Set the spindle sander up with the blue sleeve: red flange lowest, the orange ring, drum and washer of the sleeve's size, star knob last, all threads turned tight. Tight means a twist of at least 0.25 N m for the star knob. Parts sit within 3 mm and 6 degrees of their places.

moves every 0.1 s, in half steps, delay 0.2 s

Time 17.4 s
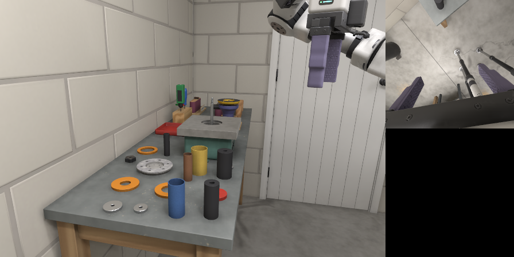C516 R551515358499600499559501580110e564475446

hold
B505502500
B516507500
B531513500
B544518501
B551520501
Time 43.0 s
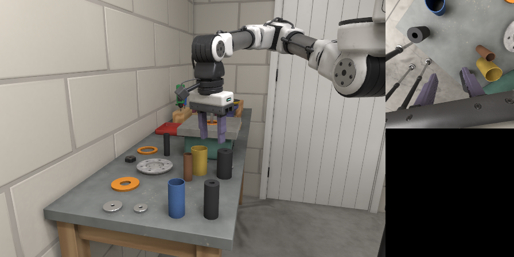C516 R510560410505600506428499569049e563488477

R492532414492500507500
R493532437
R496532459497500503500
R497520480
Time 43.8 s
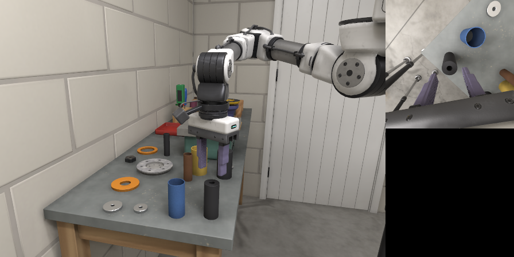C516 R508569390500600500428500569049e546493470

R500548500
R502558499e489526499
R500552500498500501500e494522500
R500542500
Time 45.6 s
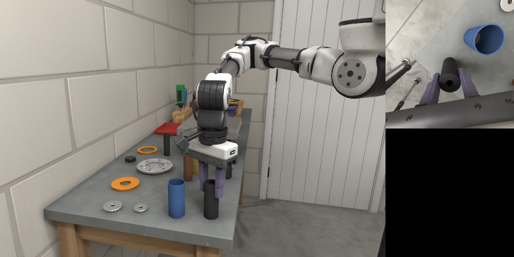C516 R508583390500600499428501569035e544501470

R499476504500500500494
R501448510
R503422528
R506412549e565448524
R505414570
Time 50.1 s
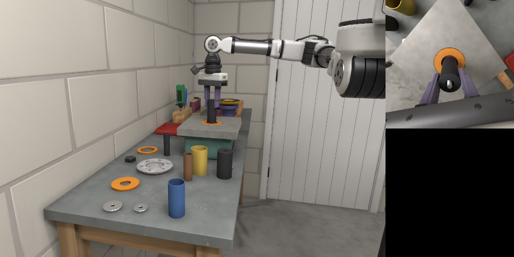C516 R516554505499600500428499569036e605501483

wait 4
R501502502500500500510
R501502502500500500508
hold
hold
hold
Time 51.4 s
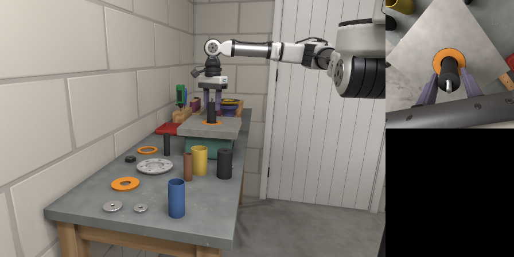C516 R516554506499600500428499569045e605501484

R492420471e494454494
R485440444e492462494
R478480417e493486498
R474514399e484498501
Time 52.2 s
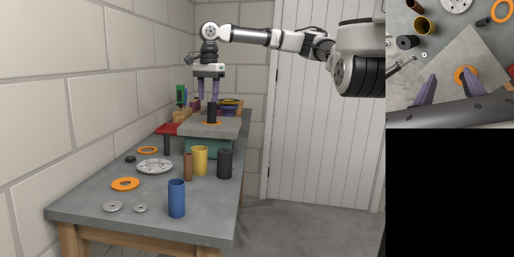C516 R510544479499600501428499569054e600494483

R472526393e454502503
R472526393e448502501
R472524393e441502499
R472526393e435502497
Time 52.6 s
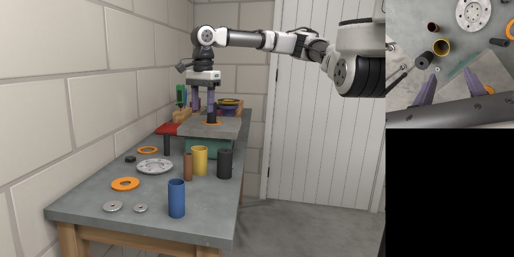C516 R504549458500600501428499569054e591494483

R472526393e428502493
R470524396e425502490
R470524396e419504486
R472526393e415504481
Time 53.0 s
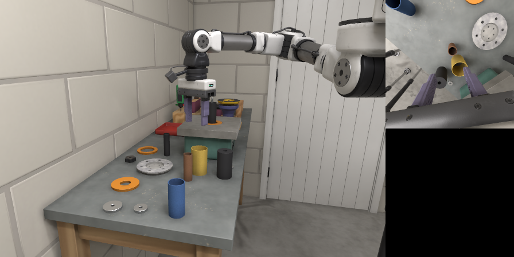C516 R498554436500600500428500569054e576494482

R472526393e411504474
R472526393e409504468
R470528396e406508460
R472530400e412510459
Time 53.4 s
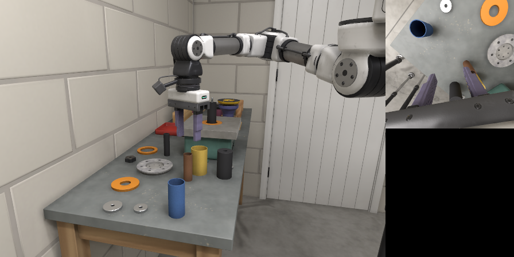C516 R492560412500600500428500569054e558495477

R475532409
R481534426
R486534448
R492528471
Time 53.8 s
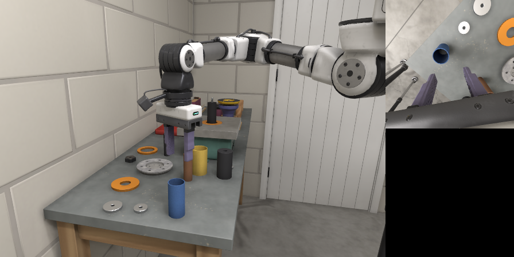C516 R488566396501600500428500569054e541497468

R496514489
hold
hold
R502522499
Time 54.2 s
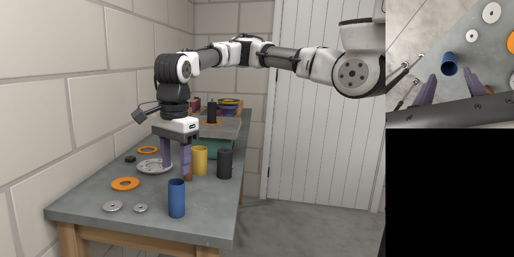C516 R487569392500600500428500569054e538500466

R502546499
R502558499e496524501
R500552500501500502500
R500540500
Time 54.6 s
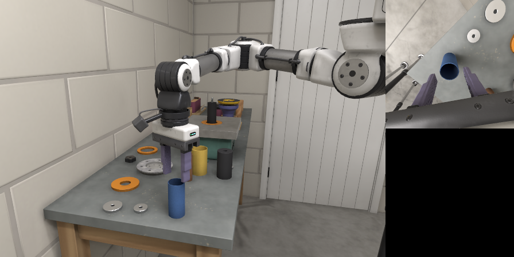C516 R487577392501600500428501569054e537503466

R501530497
R500518500
R500508500
hold
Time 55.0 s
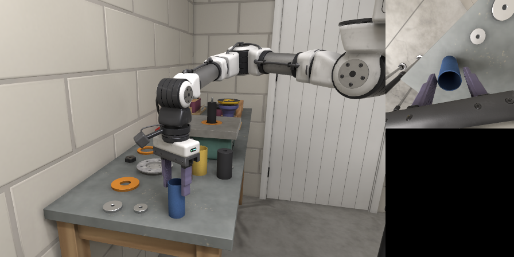C516 R487583392500600500428500569054e537507466

R500500500500500500497
hold
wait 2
R500500500500500500497
hold
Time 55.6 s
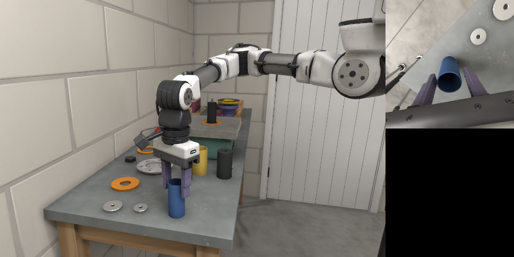C516 R487584392500600500428500569051e537507466

R500500500500500500497
hold
R500500500500500500497
hold
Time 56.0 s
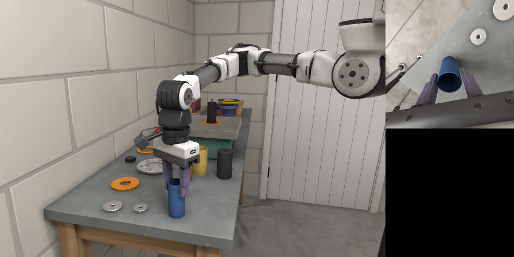C516 R487584392500600500428500569045e537507466

R500500500500500500497
hold
hold
hold
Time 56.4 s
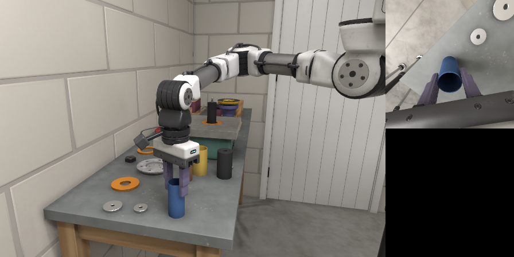C516 R487584392500600500428500569041e537507466

R501476502500500500497
R503450508
R506424523e529456517
R512412540e545450525
R516412560e562452534
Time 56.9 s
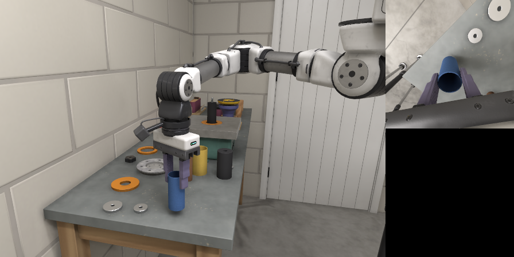C516 R488573395499600500428500569041e539502468

R521420573e574462538
R524432587e583470537
R526440593e589476537
R526450599e590482533
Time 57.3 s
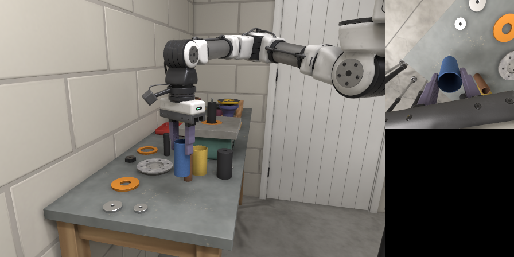C516 R491558408499600500428499569041e553494475

R526456601e588488527
R528460605e588490523
R528460605e584494517
R528460605e579496513
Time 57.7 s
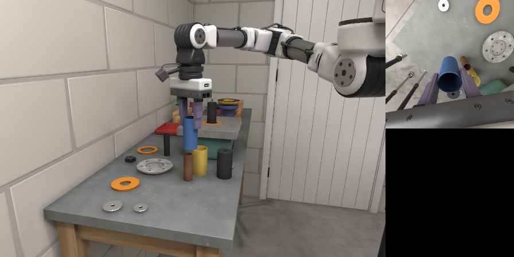C516 R497549428499600500428499569041e572491480

R527462603e571498509
R527462603e565496505
R527462603e560494503
R528462605500500500500e555496500
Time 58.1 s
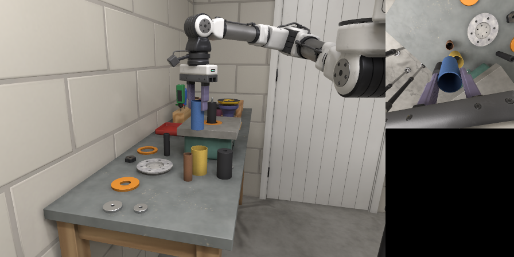C516 R502541450499600500428499569041e587491482

R528460605e548494498
R530462604e539494497
R527460603e530490496
R527460603e524492496
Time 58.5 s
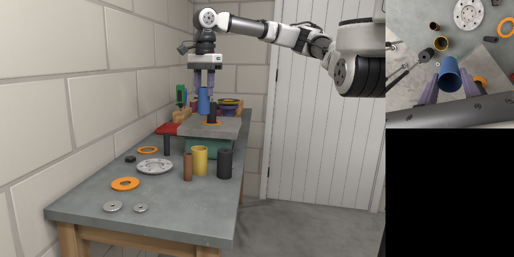C516 R508533471499600500428499569041e597490482

R527460603e518492496
R526462601e511490496
R524468595e503488497
R519488580e502498499
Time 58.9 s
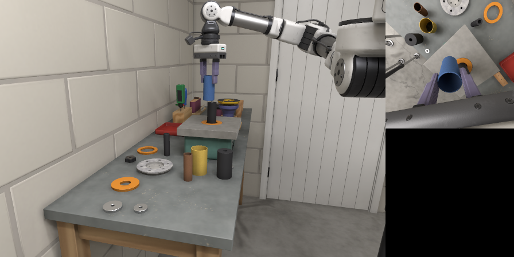C516 R513525492499600500428499569041e601488481

R516510564e503506501
R509528539
R506534517
R501524502
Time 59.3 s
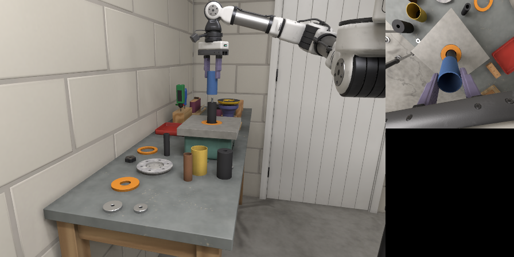C516 R516526506500600500428500569041e601489482

R500510500
hold
hold
R506508504493500509500
R511516509484500516500
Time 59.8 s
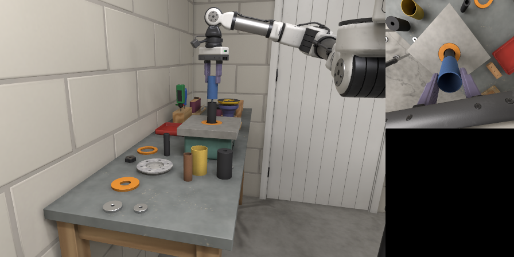C516 R517529506500600501428499569040e602491482

R515518514479500520500
R510514511482500517500
R504510505489500510500
hold
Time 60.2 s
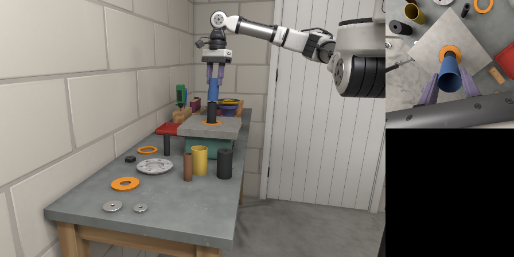C516 R519531508489599490428499569040e607498483

R497502497
R494502496
R493502492506500494500
R492502490514500487500e487474498
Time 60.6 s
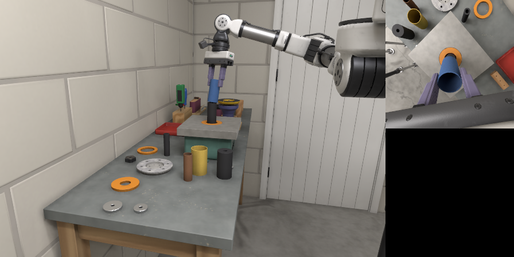C516 R519532508486598487428499569040e607499483

R490500491518500483500e484468497
R493502492516500484500e482474498
R496506495511500488500e485484499
R497508497508500493500
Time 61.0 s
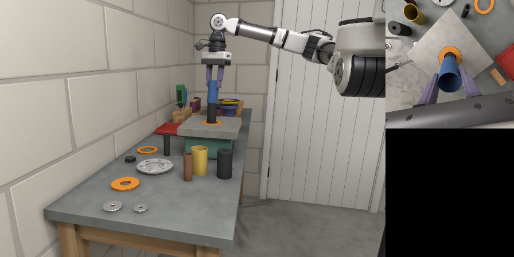C516 R517533506495600496428499569041e604494483

hold
R500502500
hold
hold
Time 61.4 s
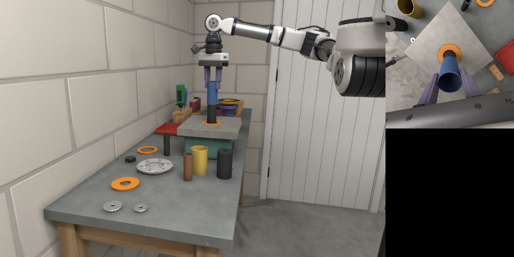C516 R516534506499600501428499569040e603493483

hold
hold
R500522500
R500544500
R500566500
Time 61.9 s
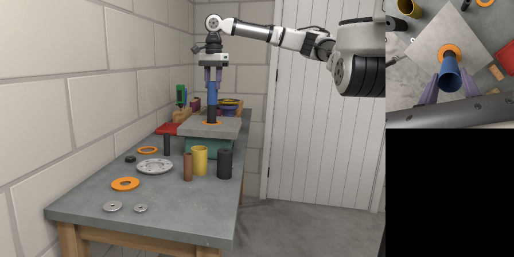C516 R517534506499600501428499569040e603494483

R500572500e506532504
R500568500e503526503
R500556500
R500540500
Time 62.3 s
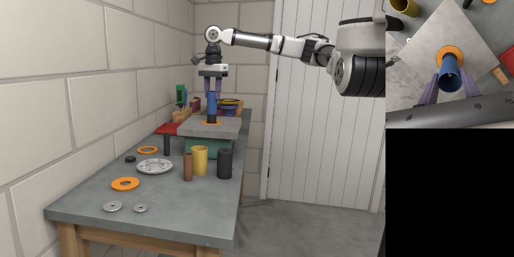C516 R516547506499600501428499569041e604501483

R501526502
R500514500
hold
hold
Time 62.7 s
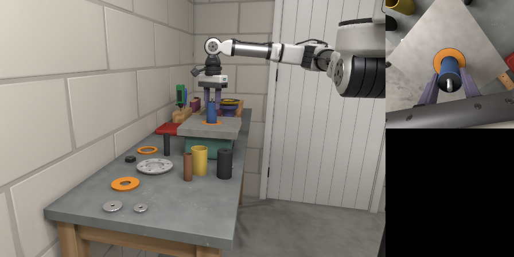C516 R516555506499600501428499569041e605504484

hold
R500500500500500500508
hold
hold
hold
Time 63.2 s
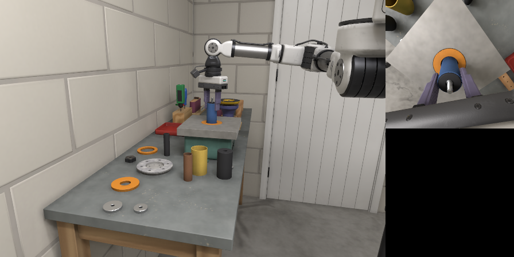C516 R516555505499600501428499569047e605504484

R501496502
R500474500
R499446498500500500504
R492426484500502500500e492460496
R484428465500506500500e486458496
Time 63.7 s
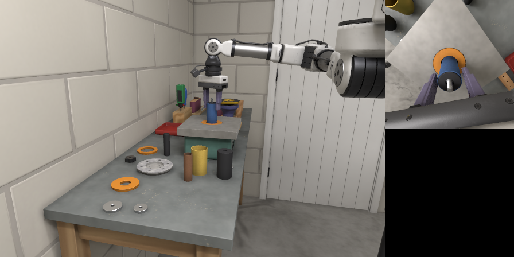C516 R516550505499600501428499569052e605502484

R468464437500510500500e478474499
R459508417499512498500e469494502
R454536408497512499500e463506504
R454540408500512500500
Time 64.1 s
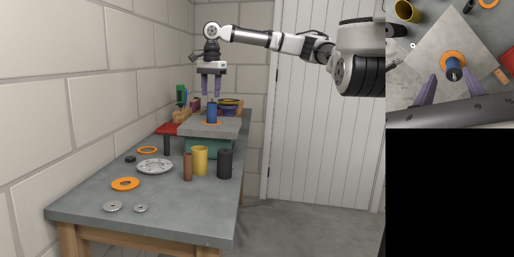C516 R512541497499600501431498573052e601496483

R455540407500514500500
R455538406500514500500
R453538406498514501500e448510501
R453540406500512500500e442506499
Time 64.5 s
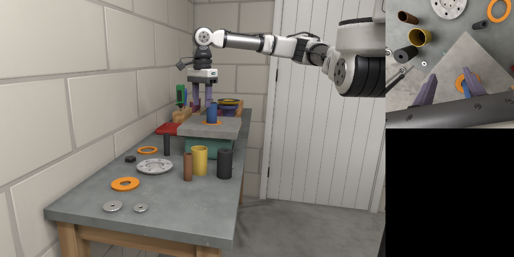C516 R503549478500600501438499579052e592499484

R453538406500512500500e433508496
R453538406500512500500e432510494
R454538408498514501500
R455538407500514500500
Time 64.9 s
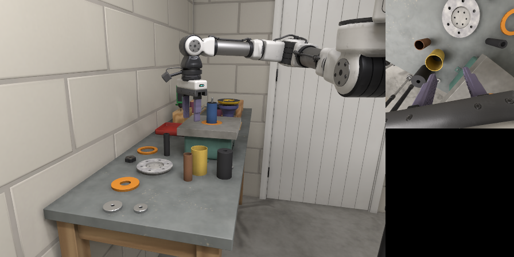C516 R494557459500600501446499584052e579501483

R453538406500512500500
R453538406500512500500e421516479
R453538406498514501500e421516474
R454538408501514502500e422514470
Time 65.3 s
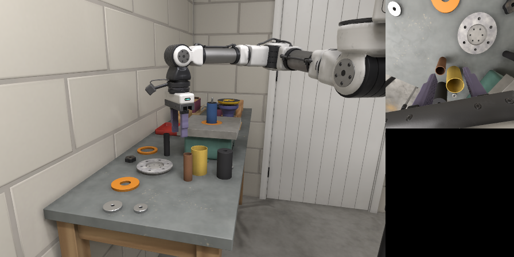C516 R484565439500600501454499589052e563504480

R453538406501512502500e420518464
R455538406500512500500e417520457
R454540408498512501500e420526453
R456542409498512501500e426528451
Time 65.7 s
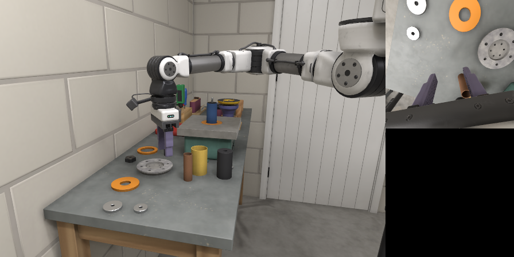C516 R474573418500600501463499593052e546508472

R459542419501512502500e432522451
R464544428500510500500e444526454
R474540448500506500500e457522462
R484538465e474522475
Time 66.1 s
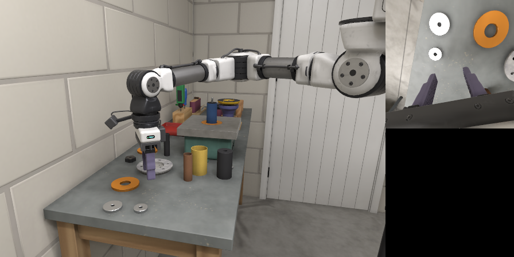C516 R466582401500600500471500596052e532513462

R492524484e487510487
Re497502497
hold
hold
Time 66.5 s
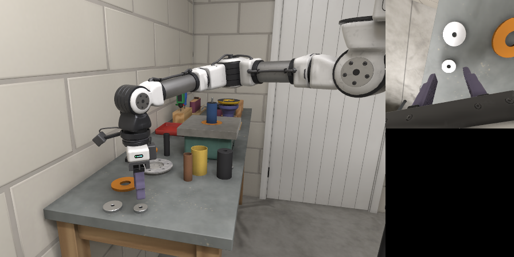C516 R464587397501600500472500596052e528515459

hold
R499516498
R501532497
R501540497
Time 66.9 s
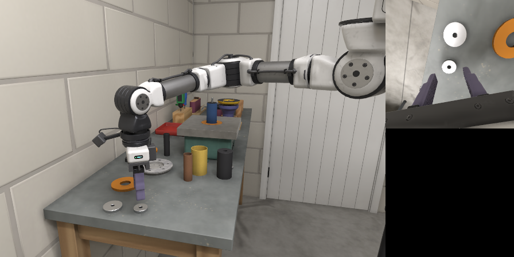C516 R464589396500600500472500596052e528516459

R502534499
R500528500
R500524500
R500520500
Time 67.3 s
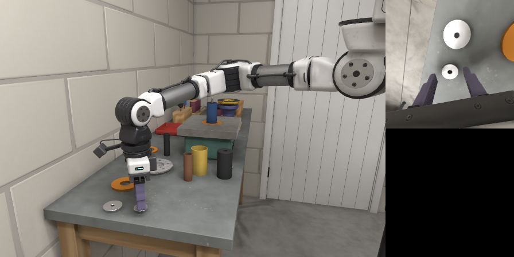C516 R464595396500600500472500596052e528520458

R501516502501502502500
hold
hold
R500500500
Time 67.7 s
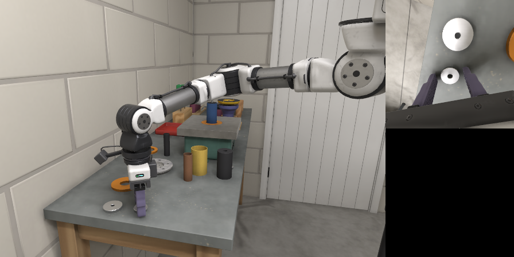C516 R464598396500600500473500596052e528522458

R500500500500500500460
R500502500500500500460
R500502500500500500460
hold
R500500500500500500460
R500500500500500500490
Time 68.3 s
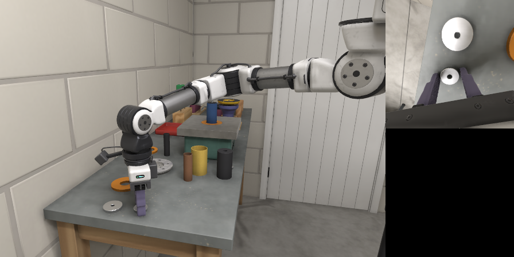C516 R464599396500600500473500596035e528522458

R500500500500500500490
R500500500500500500490
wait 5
R503476501
R505452509e508470512
R513428525e521456524
R521418542e533454533
